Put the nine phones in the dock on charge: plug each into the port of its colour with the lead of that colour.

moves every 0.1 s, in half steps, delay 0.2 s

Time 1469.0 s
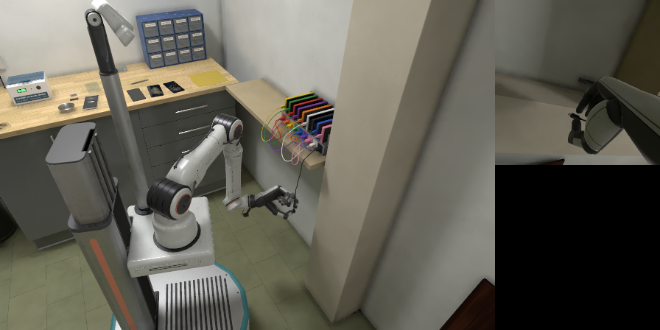C538 R552781516583519447556468576005t524548655i526586657m509562605r486557593l470556584e479671518

Ri500495500
Rt500504500i500495500
Rt500503500i500495500
Ri501494500
Rt501500499i501497498
Rt501505496i501493495m500500497r499501497l500500498
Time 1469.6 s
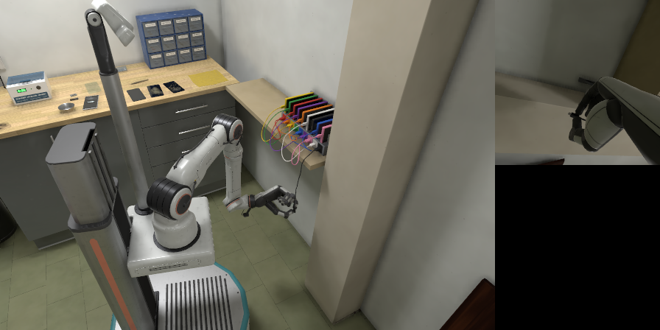C538 R552781516583519447556468576000t524553655i526580657m509562605r486557593l470556584e479671518

Rt502511494i502490493m500499495r500500496l500500496
Rt501512494i502489494r500500496l501500496
Rt501512495i502489494m500500495r500500496l501501496
Rm500500495r500500496l501501496
Rt502512495r500501496
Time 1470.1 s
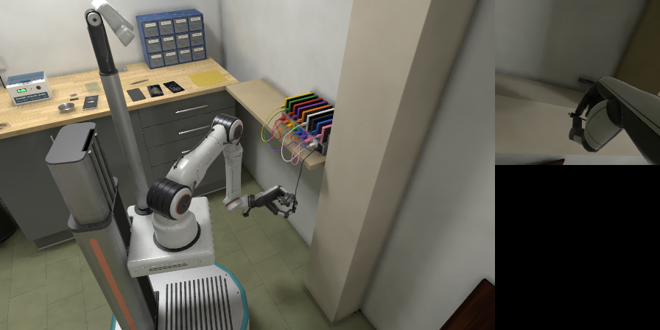C538 R552781516583519447556468576000t525554653i526578656m509561601r486557590l470556581e479671518

Rm500500496r500501496l500501497
Rm500500496r500501496l500501497
R498498498
R494494497502502500500m500501496r499501497l500501497
R485488493504504500500
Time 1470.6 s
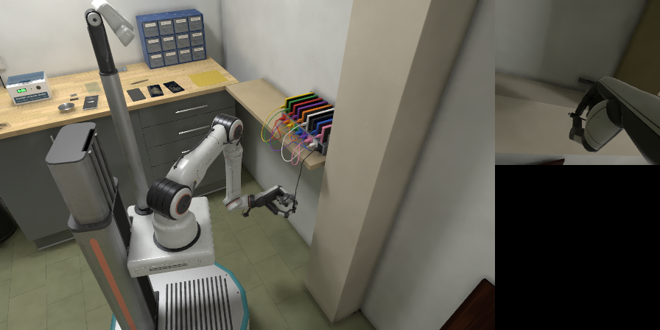C538 R552781516583519447556468576000t524554654i526578656m509561594r486557584l470557576e479671518

R473482488506506500500
R460474483510508499500m500502498r500502499l500501499
R448462480516512499500
R440452477520516498500
R436444477526522498500r499502499
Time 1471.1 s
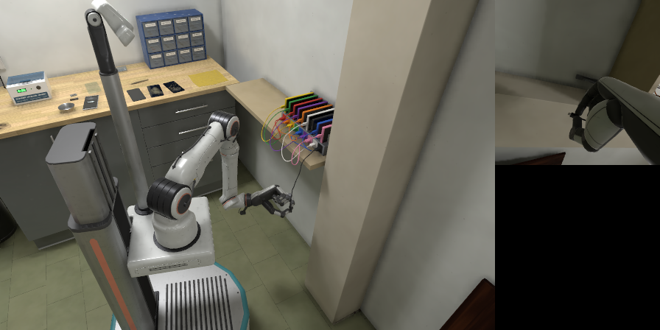C538 R547777514581522445559464573000t524554654i526578656m509563590r486558581l469559573e474668519

R436436477532526499500
R442428481536532499500
R450424482540536499500
R457422485544538498500
R465420489546538498500
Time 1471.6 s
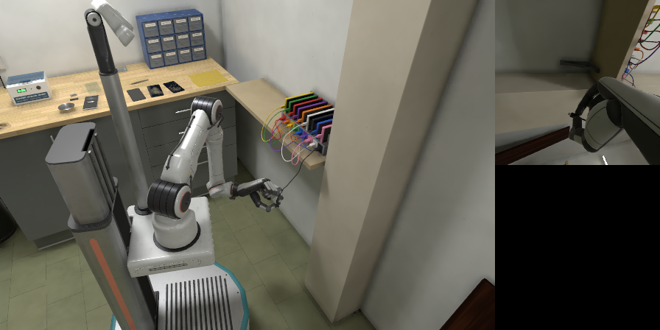C538 R530763507569537439571448548000t524554654i526578656m509564589r485561580l469559572e459650518

R471416492548540498500
R478414496548540498500
R484412499546540498500
R490410503546540500500
R495406506548540498500
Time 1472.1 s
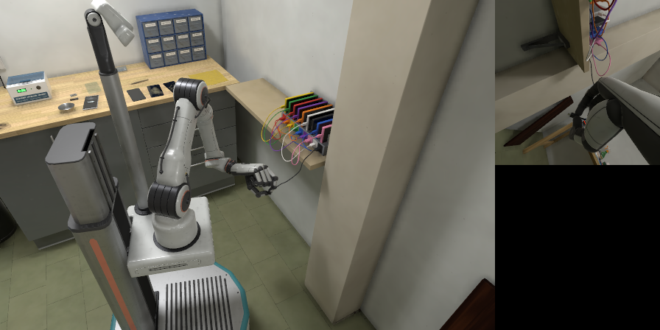C538 R520743505549565441578438496000t524554654i526578656m509564589r485561580l469559572e450625500

R501404508548540498500
R503402510548540498500
R505404510546538498500
R511406511544536498500
R519408516542534499500
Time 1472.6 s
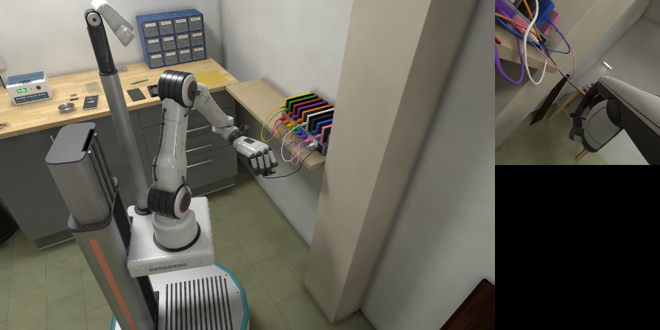C538 R518719507531587462567452443000t524554654i526578656m509564589r485561580l469559572e446610475

R534412523538530499500
R547416530532526499500
R562424541524522500500
R572436550518518503500
R583452557513514507500
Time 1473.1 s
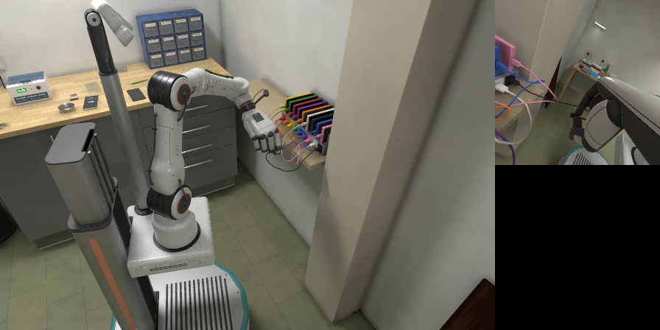C538 R524696515523597490545480413000t524554654i526578656m509564589r485561580l469559572e444606463

R585466561507512509500
R579482562503508510500
R571494558499506510500
R558506549497504510500
R548514542497502508500
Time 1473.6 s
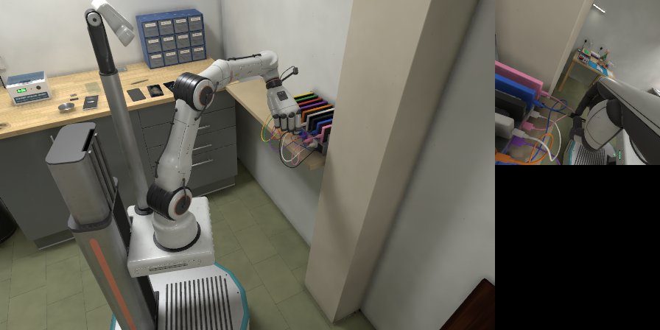C538 R544684532514599496533492406000t524554654i526578656m509564589r485561580l469559572e460615480

R533514529498500506500
R522510518
R513506509
R506504505
hold
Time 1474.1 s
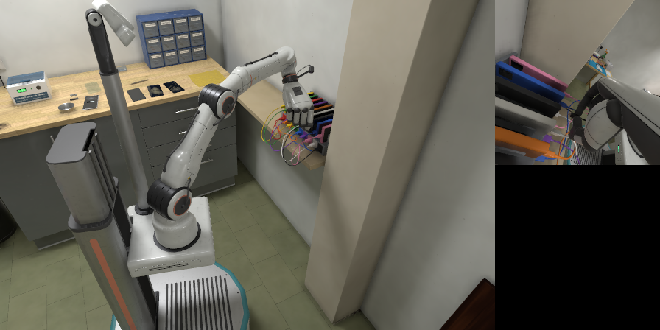C538 R555686542506600493530492405000t524554654i526578656m509564589r485561580l469559572e473631494

hold
hold
hold
hold
R502500500502500500500
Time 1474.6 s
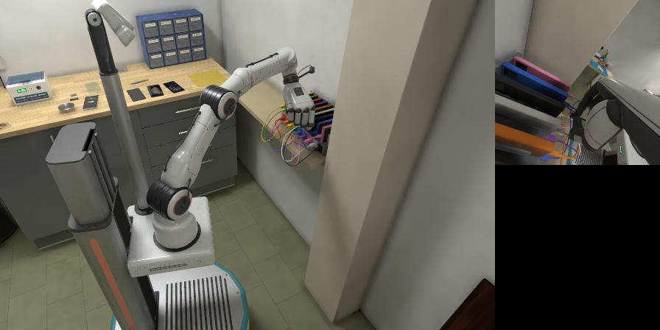C538 R556687543507600494531492405000t524554654i526578656m509564589r485561580l469559572e474632495

R506504503504498502500
R510506505504498502500
R510506505504498502500
R510506505504498502500
R508504503504498502500
R504502502
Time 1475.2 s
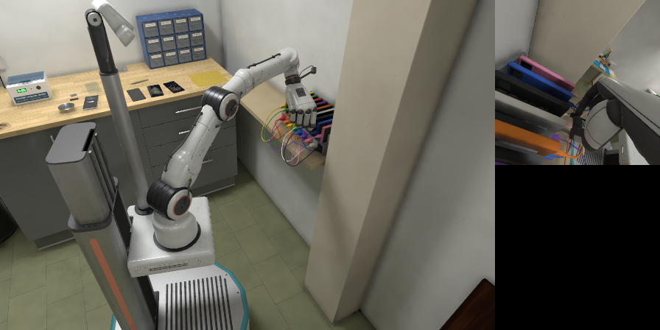C538 R558688545505600496532495405000t524554654i526578656m509564589r485561580l469559572e476634496

hold
hold
hold
hold
R500498498
R502498500
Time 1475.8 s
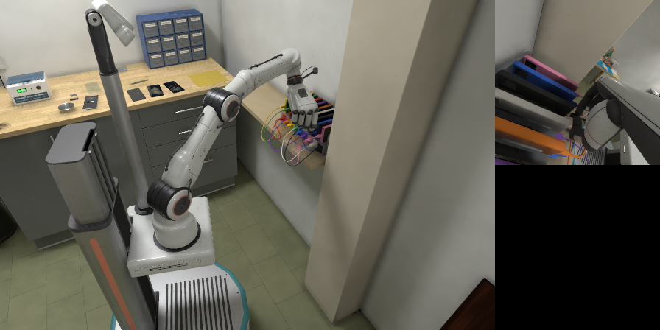C538 R560689546505600498533497406000t524554654i526578656m509564589r485561580l469559572e477635496

R504500500
R504500500
hold
hold
hold
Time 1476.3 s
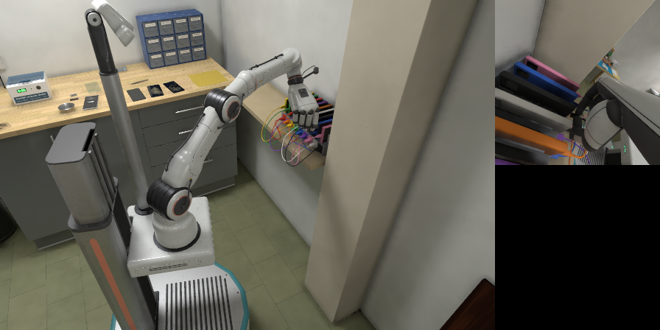C538 R560689546505600498533497406000t524554654i526578656m509564589r485561580l469559572e477636497

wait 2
R500498498498500498500
R500498500496500498500
R500500500494500498500
R500500500494500498500
hold
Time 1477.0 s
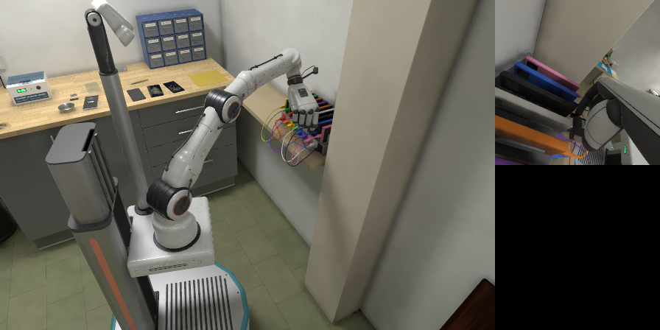C538 R560689546505600496533495406000t524554654i526578656m509564589r485561580l469559572e477636497

hold
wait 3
R500498498
R498496498502498500500
hold
hold
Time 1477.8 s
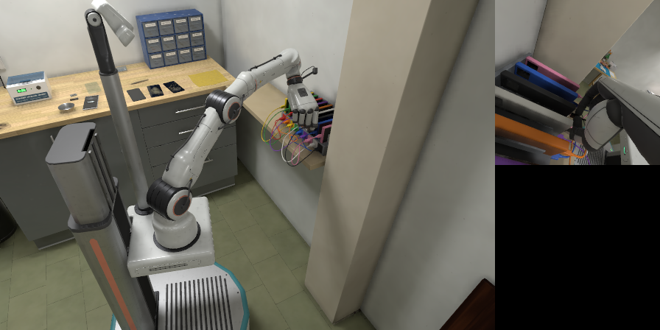C538 R560689546506600494533493406000t524554654i526578656m509564589r485561580l469559572e478638499

hold
hold
hold
R500494498
hold
hold
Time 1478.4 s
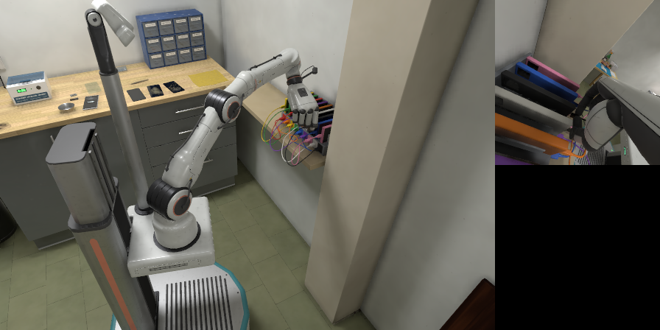C538 R560689546506600495533494406000t524554654i526578656m509564589r485561580l469559572e477637498

R498496498
hold
hold
hold
R496496496502500496500
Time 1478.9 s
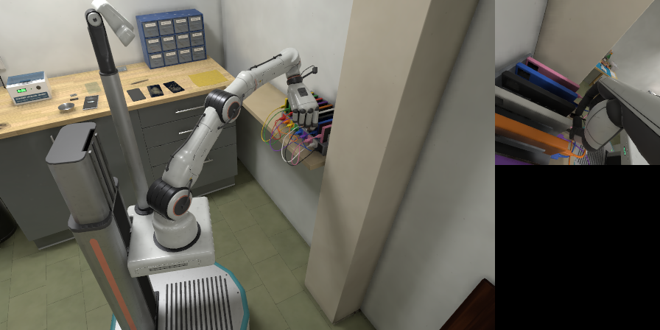C538 R560689546506600495533493406000t524554654i526578656m509564589r485561580l469559572e477637498

R494498497505500492500
R494498497507500489500
R494498497505500490500
R494498497503502494500
R496496496
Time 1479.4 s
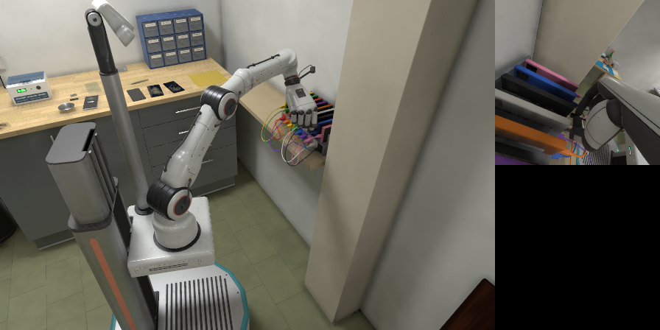C538 R560689546512599499533495406000t524554654i526578656m509564589r485561580l469559572e474632495

hold
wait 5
R498496496
hold
hold
hold
